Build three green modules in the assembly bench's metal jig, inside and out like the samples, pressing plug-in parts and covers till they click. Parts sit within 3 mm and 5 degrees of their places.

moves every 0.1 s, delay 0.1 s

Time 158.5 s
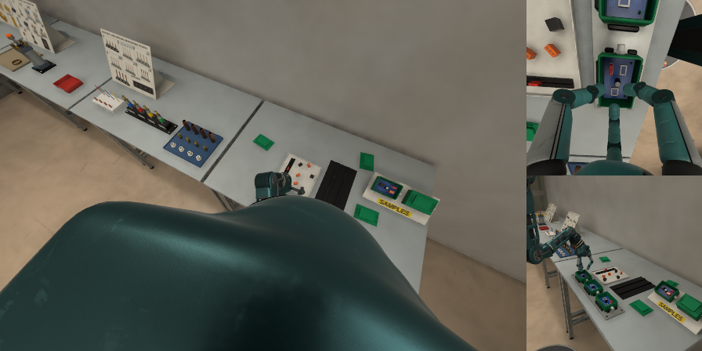C564 R518691317500600500419500441032t500476653i521512652m479512653e507644241

B500500572
B500500570
B500500562
B500500551
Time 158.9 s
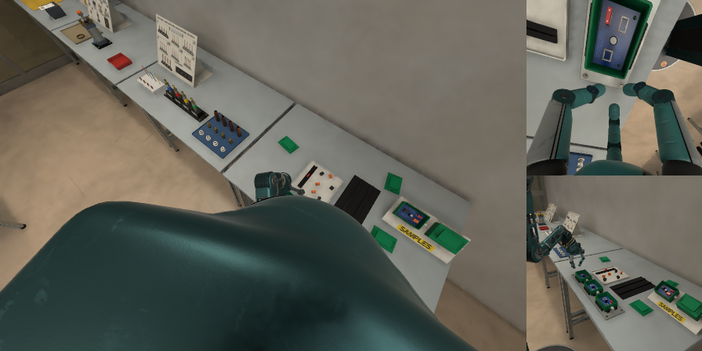C564 R518691317500600500419500441032t500476653i521512652m479512653e507644241

B500500535
B500500519
R501500500 B502500510
B508500516
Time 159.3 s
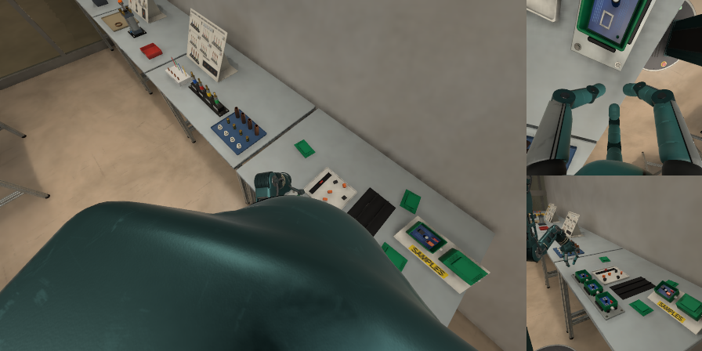C564 R519691317500600500419501441032t500476653i521512652m479512653e507644241

B515500533
B522501550
B527501563
B530502569
